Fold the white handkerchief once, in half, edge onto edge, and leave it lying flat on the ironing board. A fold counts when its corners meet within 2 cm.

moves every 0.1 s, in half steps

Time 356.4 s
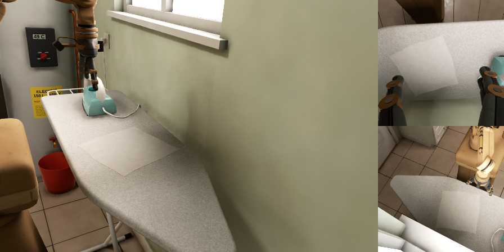C524 R430562459500600500446500584106t500437622i510562623m490562623e400501415

R502500499
R502500499500520500500t500506500i500494500m500494500
R502500499500554500500t500512500i500489500m500489500
R502500499500580500500t500511500i500489500m500489500
R501500498500596500500t500510499i500490499m500490499
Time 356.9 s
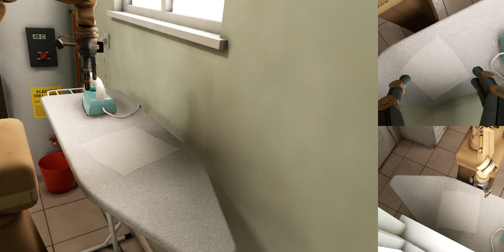C524 R431562459500600500489501599089t500448623i510551624m490551624e400501415

R501500498500604500500t500507499i500490499m500490499
R502500499500606500500t500506500i500489500m500489500
R502500499502600501500t500505500i500488500m500488500
R502500499502588501500t500506500i500488500m500488500
R503508497501568496500t500507500i500489500m500489500
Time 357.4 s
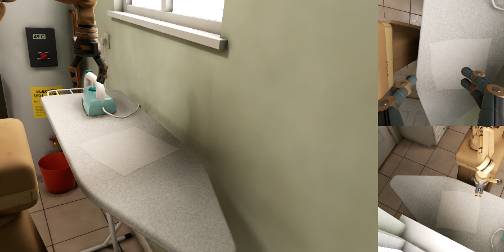C524 R431562458501600500572500569063t500457622i510534623m490534623e400501415

R503520495501546490500t500508500i500495500m500495500
R506528493501534488500t500509500i500496500m500496500
R506530493502530486500t500509500
R506530493502530486500t500501500i500495500m500495500
R506530493502530486500t500509498i500490498m500490498
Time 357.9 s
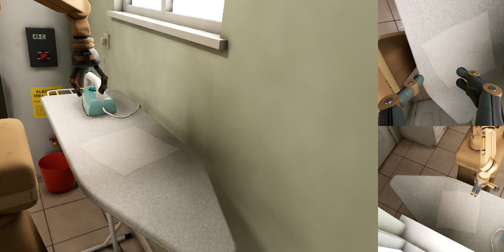C524 R432570457513599499590489542047t500467622i510528623m490528623e398499414

R506530493502530486500t500502500i500499500m500499500
R506530491501530488500t500502500i500503500m500503500
R506530491499532487500i500505501m500505501
R506530493500532485500
R506530493502530486500
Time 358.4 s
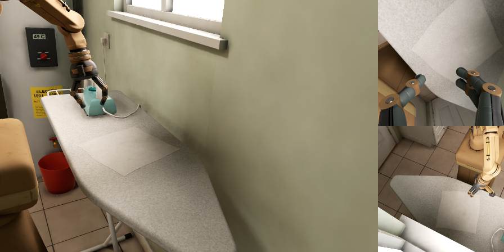C524 R433579455525597494596476514044t500470622i510529623m490529623e397500416

R506530493502530486500
R508530494502532486500
R508530494502532486500
R506530493502530486500
R506530493502530486500
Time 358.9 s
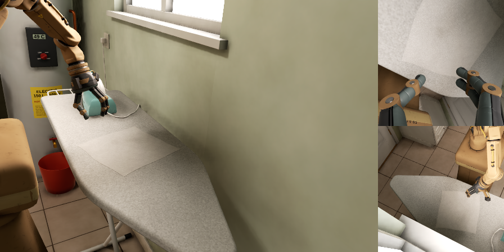C524 R435587454535593486592463486045t500470622i510529623m490529623e397503421

R506530493501530488500
R508530494501532488500
R507530496500532485500
R505530495500530485500
R506530493502530486500
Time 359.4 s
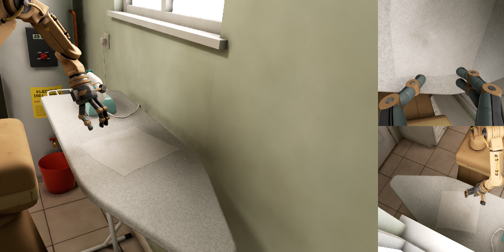C524 R436596452541588474578452460045t500470622i510529623m490529623e398510428

R506530493502530486500
R505522495501522490500
R503510497501510496500
hold
hold
hold
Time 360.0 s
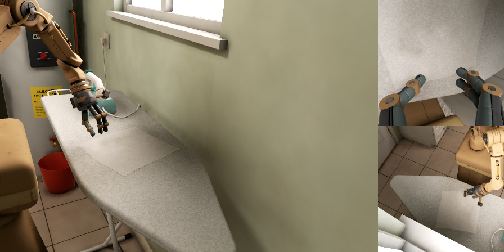C524 R437599451543585470569448450045t500470622i510529623m490529623e399514432

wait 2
R502498499
hold
R502500499
hold
R502500499
R502504499
R502524499
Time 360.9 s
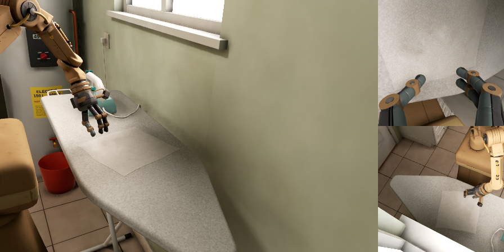C524 R437600451543585470569448450045t500470622i510529623m490529623e399514432

R504540501
R504540501
R502530501
R502514501
hold
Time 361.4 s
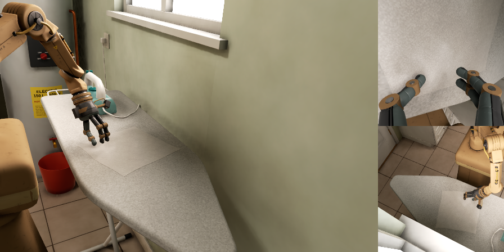C524 R438608452543585470569448450045t500470622i510529623m490529623e401520436

hold
hold
R501502498
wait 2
R502500499
hold
R502502499
hold
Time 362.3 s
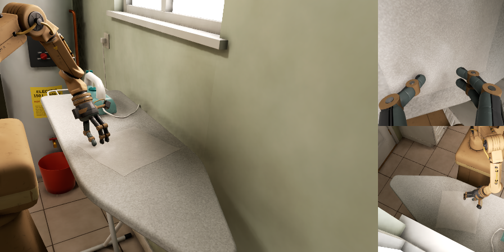C524 R438609452543585470569448450045t500470622i510529623m490529623e401520436

R499500498
R488500491
R479502484
R474502481
R474502481
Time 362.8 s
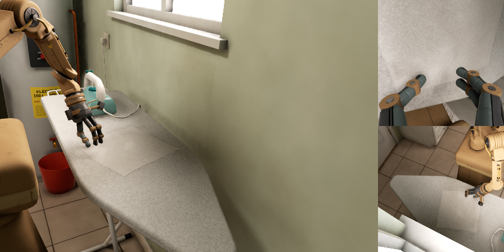C524 R433609449543585470569448450044t500471622i510529623m490529623e399518435

R474502481
R474502481
R474502481
R474502481t500498501
R474502481t500497501
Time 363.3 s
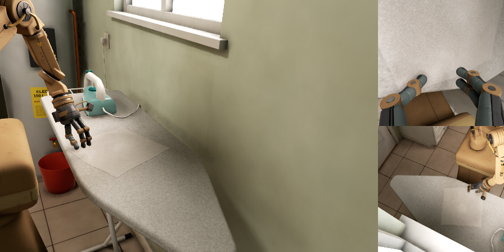C524 R426609444543585470569448450042t500472622i510529623m490529623e395515434

R478502482
R488502489t500496501
Rt500495501
Rt500494501
hold
R502498499t500493501
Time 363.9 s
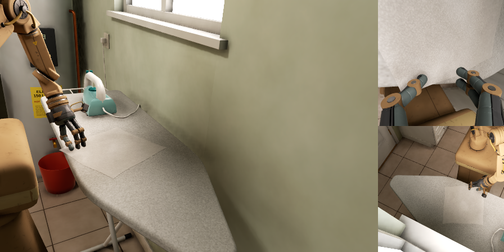C524 R423609442543585470569448450042t500472622i510529623m490529623e393514434

R504486499
R510480501498498501500t500494500
R524486510t500500499
R534498519t500503499
R527512515
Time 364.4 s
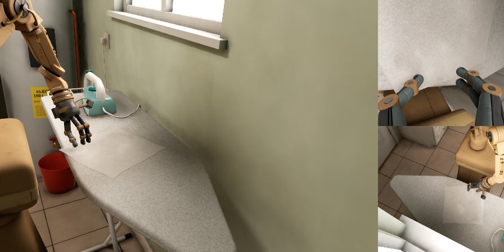C524 R427606444542585469570448451047t500467622i510529623m490529623e395514433

R515518506t500503500
R506512502
Rt500501500
hold
hold
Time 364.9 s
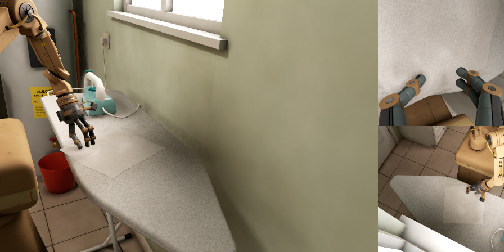C524 R428609445542585469570448451044t500470622i510529623m490529623e396516434

hold
R502502499
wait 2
R502502499
hold
R501504498
R495502495
R488502489t500498501
R485502488
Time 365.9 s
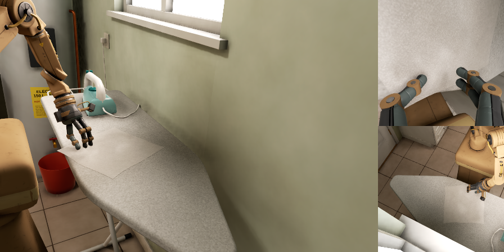C524 R427609444542585470570448451042t500472622i510529623m490529623e395515434

R485502488t500497501
R485502486t500496501
R487502488t500495501
R491502494
Rt500494501
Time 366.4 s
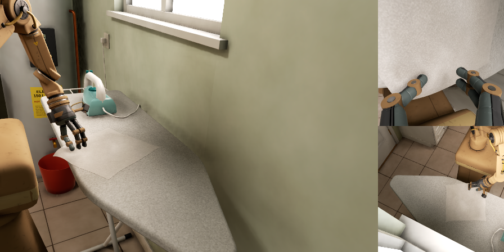C524 R423609442542585470570448451042t500473622i510529623m490529623e393514434

hold
Rt500493501
hold
Rt500492501
R501496498500500500500
R501482498t500491500
R497470497499500498500
R484478500495498488500t500501500
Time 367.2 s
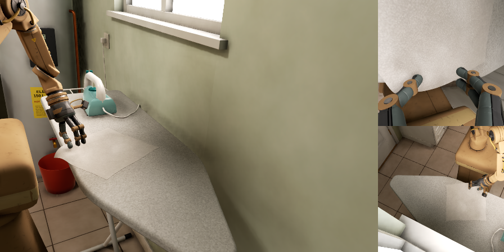C524 R423606442543585469570448451049t500465623i510529623m490529623e392512432

R471492507490496483500t500505500
R464498511488496482500
R460500512488494484500
R459500514489494487500
R463502513491496487500
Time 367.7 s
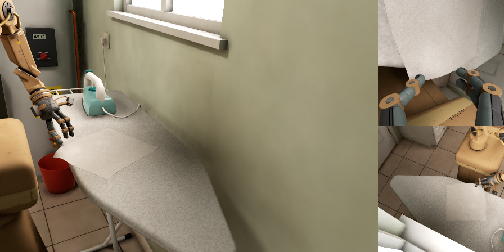C524 R412604445558573464562432461045t500469623i510529623m490529623e381517437

R468508510491496487500
R473516507491496487500
R484530504
R494538500
R498536499
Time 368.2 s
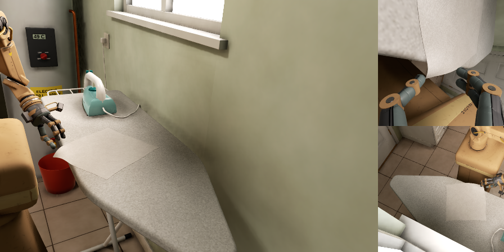C524 R406610447565566461556424466045t500469623i510529623m490529623e374527442

R500530500
R502518501
hold
hold
R505498497
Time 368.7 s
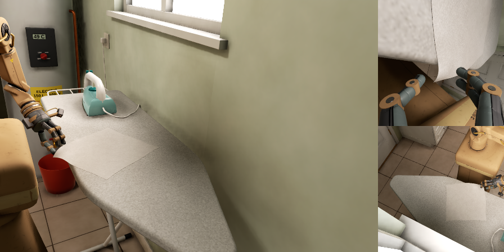C524 R406614447564566461557425466045t500469623i510529623m490529623e374530443

R515500491
R527500484
R528498478
R525496477
R519492482
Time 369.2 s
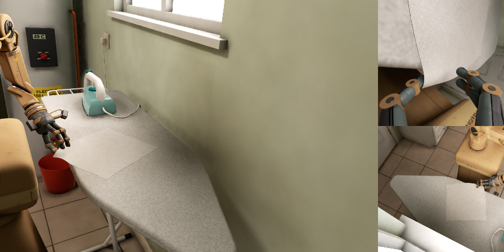C524 R411614443564566461557425466045t500469623i510529623m490529623e377528442

R512488485
R507482489
R505478495
R504478499
R502482499
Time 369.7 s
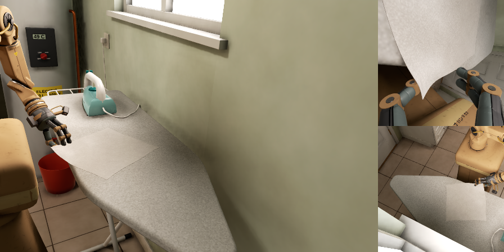C524 R413609441564566461557425466045t500469623i510529623m490529623e379523440

R502490499
R502496499
hold
hold
R499502502t500503500i500497500m500497500
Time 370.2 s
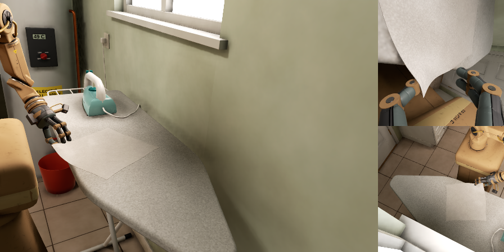C524 R413607441564566461557425466045t500469623i510529623m490529623e379522440

R499504504t500505500i500495500m500495500
R499504504t500505500i500495500m500495500
R497502503t500506500i500495500m500495500
R497502503t500506500i500495500m500495500
R499504502t500506500i500495500m500495500
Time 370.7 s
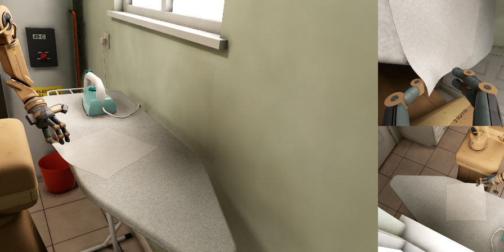C524 R412608442564566461557425466030t500477623i510522623m490522623e378523440

R499504502t500506500i500495500m500495500
R499504504t500506500i500495500m500495500
R499504504t500506500i500495500m500495500
R499504504t500506500i500495500m500495500
R497504503t500506500i500495500m500495500
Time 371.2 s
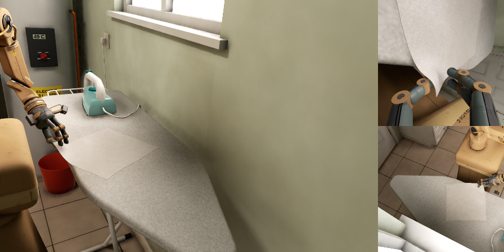C524 R411609444564566461557425466014t500486623i510515623m490515623e377524441

Rt500506500i500495500m500495500
R499502502t500506500i500494500m500495500
R502500501t500506500i500494500m500494500
Rt500506500i500494500m500494500
Rt500506500i500494500m500494500
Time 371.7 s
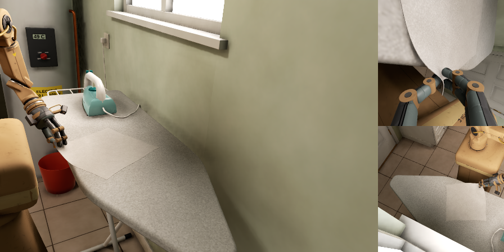C524 R410610444564566461557425466000t500495623i510507624m490507624e377525441

Rt500506500i500494500m500494500
Rt500505499i500494499m500494499
Rt500503499i500492499m500492499
Rt500511495i500491496m500491496
Rt500521487i500484491m500484491
Rt500530479i500477486m500477486
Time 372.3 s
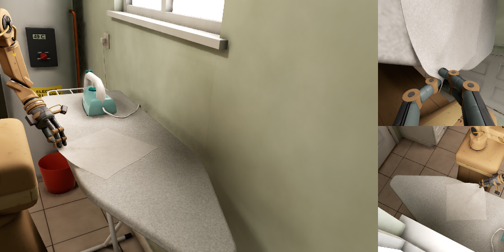C524 R410610444564566461557425466000t500498623i510502623m490504624e377525441

Rt500529479i500478486m500476486
hold
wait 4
R508482500493500513500
R515462500485500525500
R518458501484502529500
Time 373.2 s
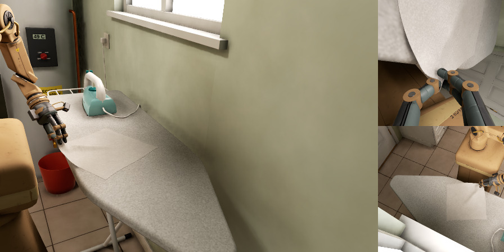C524 R411605444558570457564429470000t500499622i510501623m490504624e380521439

R520462501485506527500
R523468500490510524500
R523474500499512520500
R525480500504514516500
R527484499509516513500
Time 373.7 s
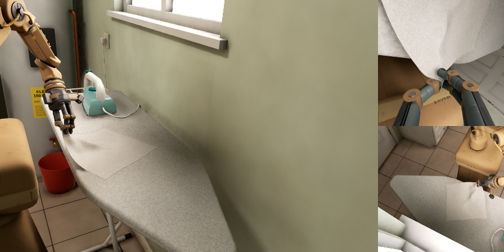C524 R416598444539577449575441468000t500499622i510501623m490504624e390516435

R527486501511516513500
R529486499511518513500
R533488500512520511500
R535490501511522513500
R537490501513524514500
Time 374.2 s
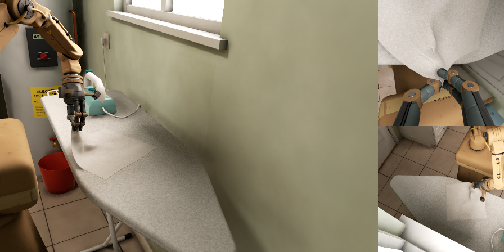C524 R425594445517587453573457447000t500499622i510501623m490504624e399513431

R539492502513524514500
R541496502513524514500t500526481
R539498502513524512500
R525498500509516506500
hold
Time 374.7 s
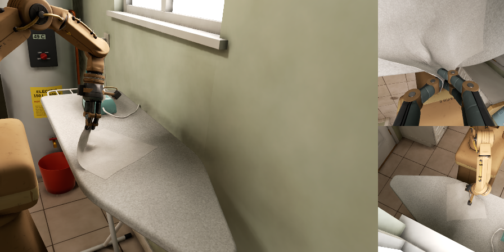C524 R434593446498592462564472428000t500500622i510501623m490504624e409515428

hold
hold
hold
hold
R522514485506508508500
